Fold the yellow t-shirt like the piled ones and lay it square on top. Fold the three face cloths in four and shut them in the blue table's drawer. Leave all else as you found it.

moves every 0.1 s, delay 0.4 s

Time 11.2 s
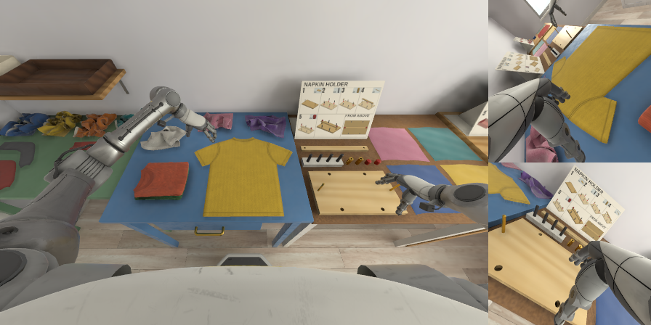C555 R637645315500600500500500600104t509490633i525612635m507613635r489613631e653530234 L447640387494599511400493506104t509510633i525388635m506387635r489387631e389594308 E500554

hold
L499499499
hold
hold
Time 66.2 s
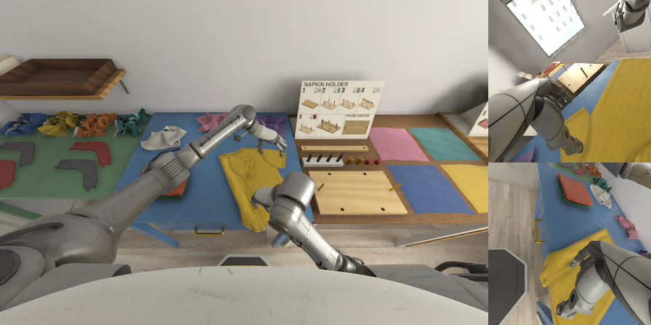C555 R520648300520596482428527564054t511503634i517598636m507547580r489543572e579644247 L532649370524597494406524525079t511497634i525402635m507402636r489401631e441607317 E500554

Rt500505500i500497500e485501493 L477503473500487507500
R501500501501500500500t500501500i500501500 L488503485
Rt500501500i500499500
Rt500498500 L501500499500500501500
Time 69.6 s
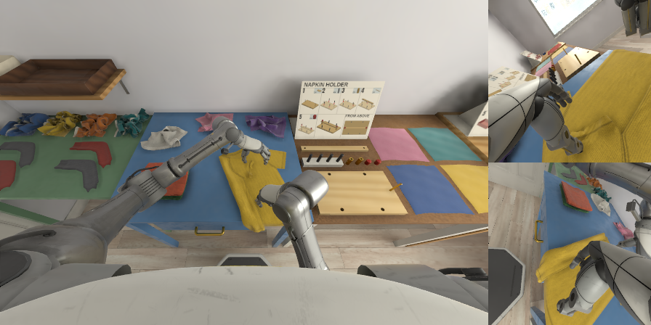C555 R524648302516598487422521558047t512508634i516594636m507547580r489543572e560647234 L512655363512599498401512504079t511497634i525402635m507402636r489401631e421616306 E500554

L491501506
L491501505
L490501505
L491502505
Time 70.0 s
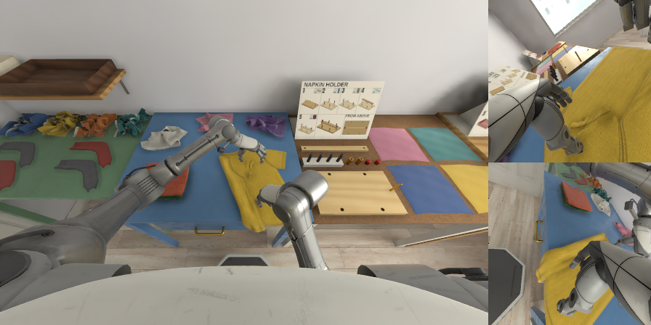C555 R524648302516598487422521558047t512508634i516594636m507547580r489543572e560647234 L509657366512599498401512504079t511497634i525402635m507402636r489401631e420615307 E500554

L491502505
L492501505
L494500504
hold
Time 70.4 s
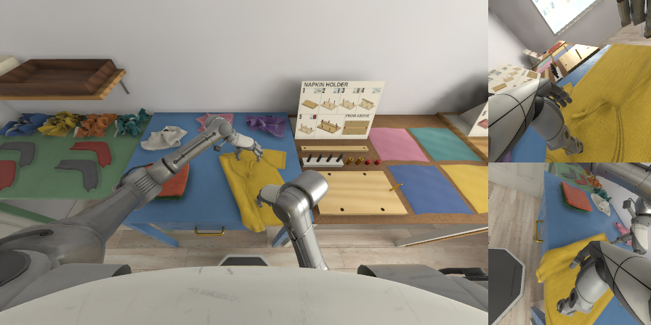C555 R524648302516598487422521558047t512508634i516594636m507547580r489543572e560647234 L505658369512599498401512504079t511497634i525402635m507402636r489401631e418614307 E500554

hold
hold
L500487499
L500475499500499500500
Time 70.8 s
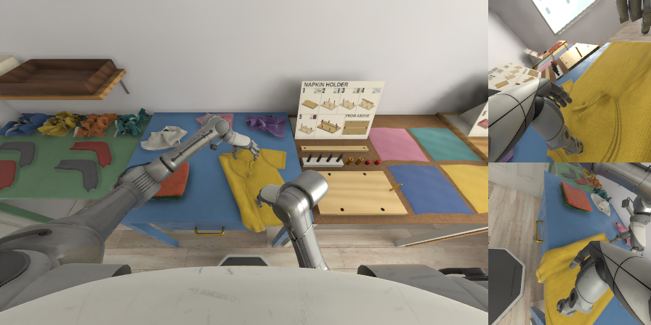C555 R524648302516598487422521558047t512508634i516594636m507547580r489543572e560647234 L501658371512599498401512504079t511497634i525402635m507402636r489401631e417613308 E500554

L500475500500496502500
L501484500500492504500
L502490502500489505500
L501493503500488506500
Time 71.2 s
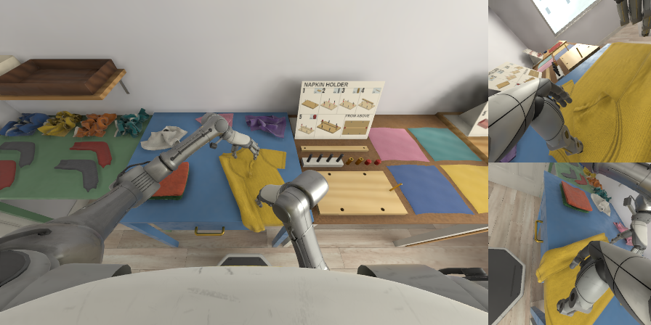C555 R524648302516598487422521558047t512508634i516594636m507547580r489543572e560647234 L501655371512599498401512504079t511497634i525402635m507402636r489401631e417613308 E500554

L501495504500488506500
L502496505501489505500
L502497503501493503500
hold
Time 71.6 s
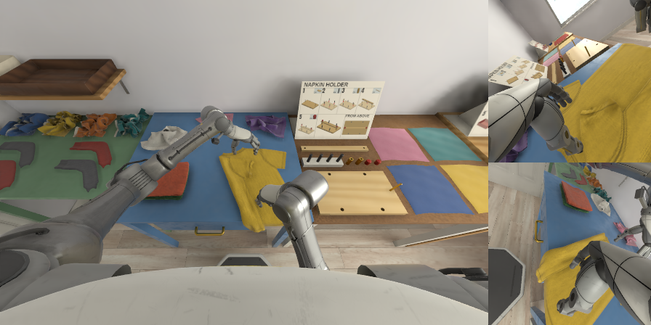C555 R524648302516598487422521558047t512508634i516594636m507547580r489543572e560647234 L501649372507600499401507491079t511497634i525402635m507402636r489401631e415611309 E500554

hold
R502501509502496503500t500501500i500499500e514501510 L505502484500499501500
R506502518503493505500t500502500i500498500e529499516 L510505469500498501500
R510502520504492507500t500508500i501493500m500500498r500500498e538497517 L512508463500497500500
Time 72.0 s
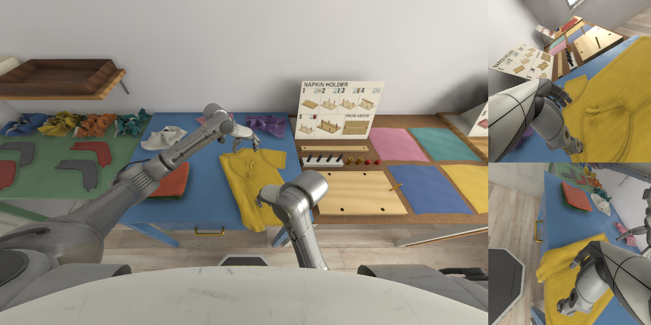C555 R524648302516598487422521558047t512508634i516594636m507547580r489543572e560647234 L501648374501600500402501479079t511497634i525402635m507402636r489401631e417611309 E500554

R513501517504491508500t500502500i500498500m500501500r500500499e540495512 L510509466500497500500
R514501513504490507500t500503500i500497500m500500501r500500501e534495508 L506511470500498500500
R514500509503488505500t500502500i500497500m500500501r500500501e528494507 L503511474500498500500
R514500505502485504500t500508499i500491499m500500498r500500498e533491510 L500511477500498500500
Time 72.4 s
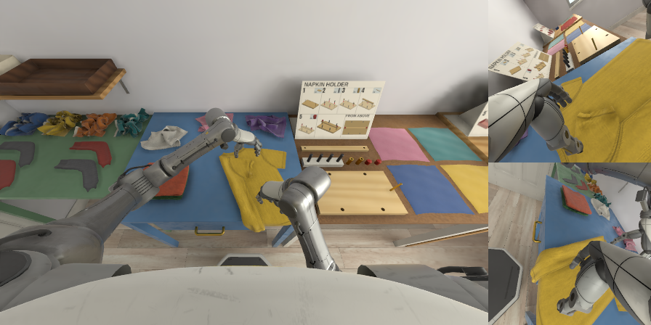C555 R525648307513599490417516553045t512509634i516593636m507547580r489544571e566647237 L504649366500600500403500477079t511497634i525402635m507402636r489401631e416615306 E500554

R516500504502483503500t500501500i500498500m501500500r499500500e542487513 L500511480500498500500
R520500503501483503500t500502500i500499500m500500501r500500501e540486512 L500512483
R523500502501483503500t499501500i500496500m500500501r500500501e534486510 L500514483499498500500
R524499502501483503500t500508500i501489499m500500497r500500498e537483509 L500515483
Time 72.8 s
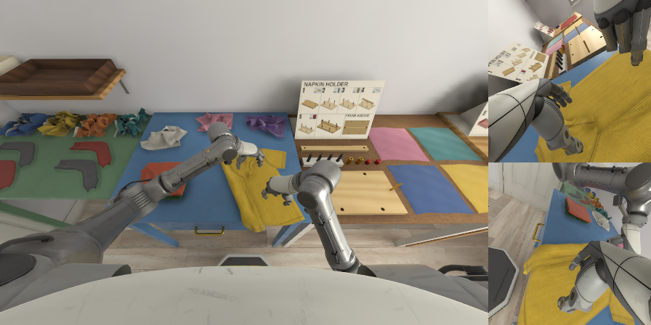C555 R530649312505600496408506539038t512513634i516588636m507547580r489543571e580645241 L506654354500600500404500473079t511497634i525402635m507402636r489401631e415622298 E500554

R522499501501484502500t500499500i500499500m499500500r501500500e540479509 L500514485500498500500
R515499500501490501500t500501500i500502500m500500501r500500501e527484506 L500509491
Rt500498500i500506500e510494503
Ri500503500
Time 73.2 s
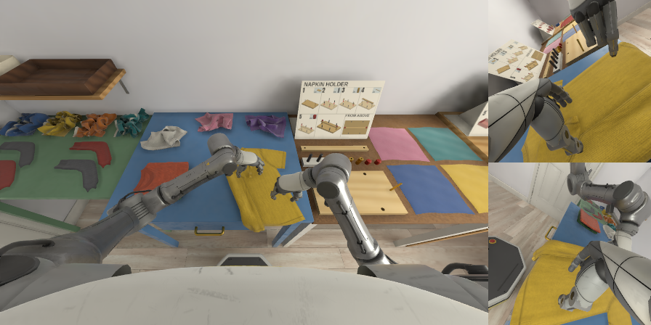C555 R539649314502600499401502515032t513517634i516582635m507547580r489544571e596639245 L506659347500600500405500470079t511497634i525402635m507402636r489401631e413626291 E500554

hold
L499499499
hold
hold
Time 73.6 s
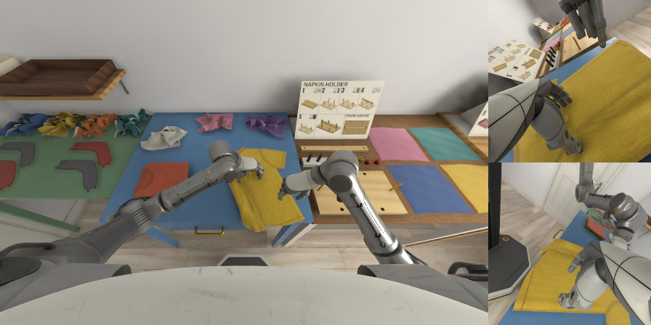C555 R544649314500600501400500503031t513518634i517583635m507547580r489543572e607633248 L506663344500600500405500469079t511497634i525402635m507402636r489401631e413629287 E500554

L498500499
hold
L499499499
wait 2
L500500499
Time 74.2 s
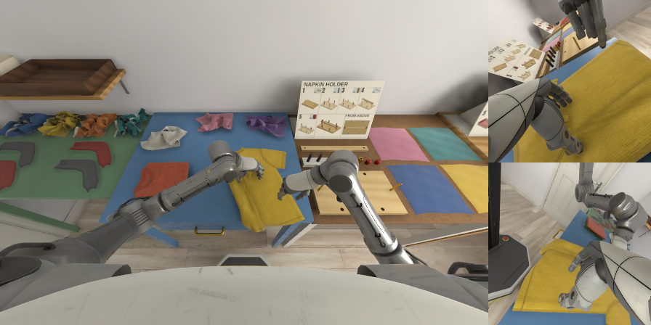C555 R544649314500600500400500503031t513518634i517584635m507547580r489544572e607633248 L506663344500600500405500469079t511497634i525402635m507402636r489401631e413629287 E500554

L500501499
L499502499
L499502499
L499502499
L499503499t500501500i500501500r500501500
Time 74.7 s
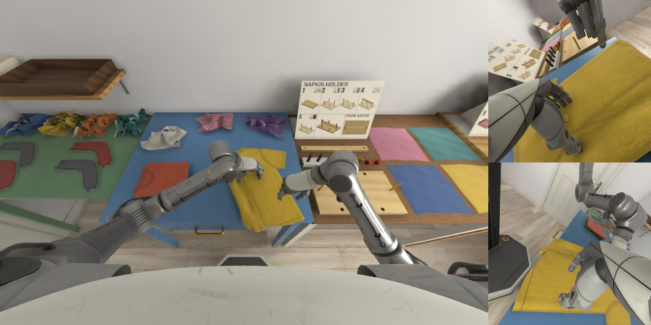C555 R544649314500600500400500503031t513518634i517584635m507547580r489544572e607633248 L506663344500600500405500469079t511497634i525402635m507402636r489401631e413629287 E500554

Lt500496500i499504500m499502500r500504500
Lt500491500i499506500m499503500r500507500
Lt500491500
Lt500493500i500504500m500504500r500505500
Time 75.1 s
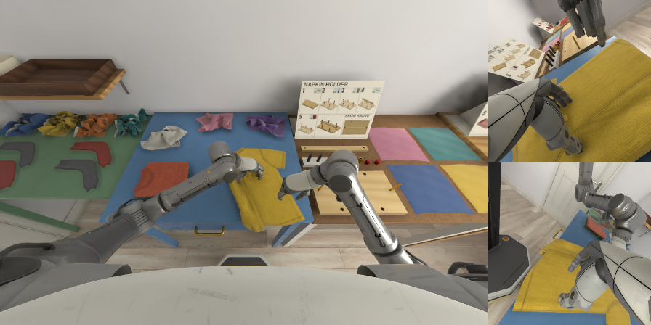C555 R544649314500600500400500503031t513518634i517584635m507547580r489544572e607633248 L506664344500600500405500469079t511497634i525402635m507402635r489401631e413629287 E500554

Lt500495500m500504500r500504500
Lt500497500r500504500
Lt500498500r500504500
Lm500502500
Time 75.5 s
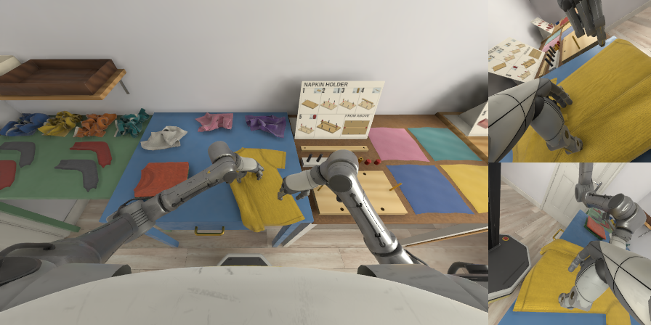C555 R544649315500600500400500503031t513518634i517584635m507547580r489544572e607633248 L506664344500600500405500469072t511493634i524407635m506404635r489407631e413629287 E500554

L498502500t500499500
L494502503
L491502505
L489502506i500501500r500501500
L488502507m500502500
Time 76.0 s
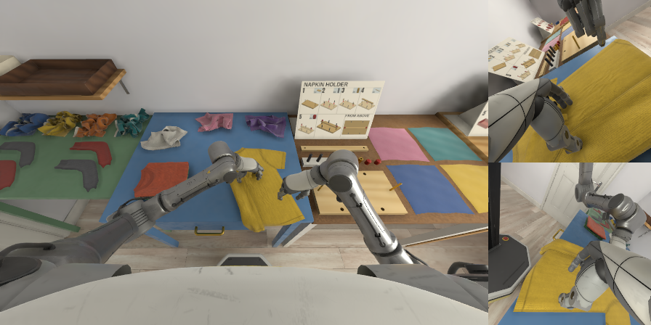C555 R544649315500600500400500503031t513518634i517584635m507547580r489544572e607633248 L506664344500600500405500469070t511493634i525408635m506406635r489412631e413629287 E500554

L488502507
L488502506i500501500r500501500
L488501506
L488501506t500499500r500501500
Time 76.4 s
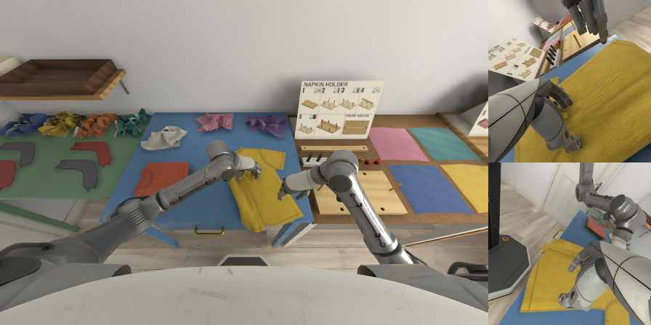C555 R544649315500600500400500503031t513518634i517584635m507547580r489544572e607633248 L503664346500600500405500469068t512492634i525409635m506407635r489413632e411628288 E500554

L489501506i500501500
L489501506r500501500
L489502506i500502500m500502500
L488502507r500501500
